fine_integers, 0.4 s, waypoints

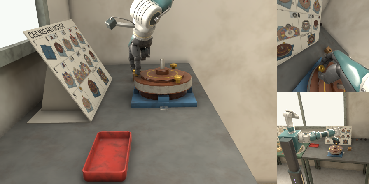R 516 -404 101, 0 0 -100, 25 -97 0, 20, tips 15 29 124, 23 65 125, 5 62 125, -10 43 56, -22 42 51. Base. Camera 458 461 332, 6 -94 -34, -100 -5 -4
51575,-40428,10066,31143,3926,-16,1956,1522,2889,12394,2339,6463,12526,540,6226,12506,-994,4257,5603,-2178,4172,5093,0,0,0

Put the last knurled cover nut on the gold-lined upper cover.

51521,-39877,10196,31151,3974,-27,3474,1519,1955,12389,2349,7549,12526,540,7508,12508,-994,4257,5904,-2178,4072,5393,2,-11,1
